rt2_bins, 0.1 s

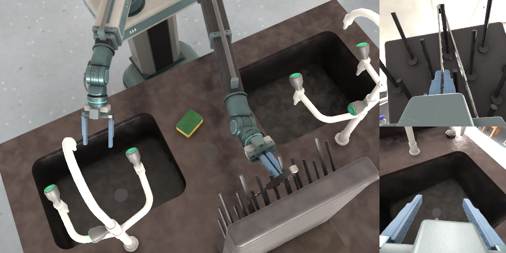R 502 -550 145, 56 -47 -68, -65 -76 0, 80. L 1002 -192 417, 87 -17 46, -14 -99 -9, 3. Camera 1184 -537 1438, -38 20 -90, 54 84 -5

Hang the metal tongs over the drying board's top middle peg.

0 128 128 128 128 128 128 0 128 128 128 128 129 128 255
